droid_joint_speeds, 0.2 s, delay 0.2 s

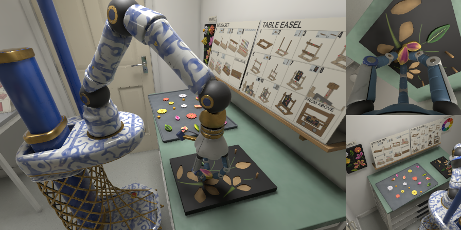R joints 36 35 -12 95 9 51 -73, 414 -344 66, 0 0 -100, 92 38 0, 27, tips 0 -23 147, 18 11 147, -17 10 146. Torso joints 528. Base. Camera 260 -673 470, 14 86 -49, 98 -20 -6

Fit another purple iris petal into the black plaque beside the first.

[0.02, 0.11, -0.01, -0.12, 0.00, 0.00, 0.03, 0.92, 0.000, 0.000, 0.000, 0.000, 0.000, 0.000, 0.000, 0.000, 0.000, 0.000, 0.000, 0.000, 0.00]
